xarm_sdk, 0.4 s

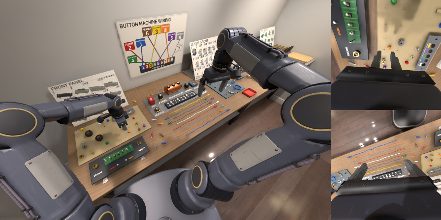R 381 -367 355, 0 0 -100, 0 100 0, 110. L 484 104 111, -1 0 -100, 97 24 -1, 26. Base. Camera 47 -25 704, 62 -20 -76, -31 -95 0
right.set_servo_cartesian([380.9, -366.7, 355.1, 179.9, -0.1, -180.0])
right.set_gripper_position(850)
left.set_servo_cartesian([484.0, 104.0, 110.8, -179.7, -0.2, 103.9])
left.set_gripper_position(199)
base.move(0.0, 0.0, 0.0)

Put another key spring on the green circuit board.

right.set_servo_cartesian([380.7, -366.7, 355.1, 179.9, -0.1, -180.0])
left.set_servo_cartesian([585.5, 92.2, 107.0, -180.1, -0.4, 104.0])
base.move(-0.1, 0.0, 0.0)
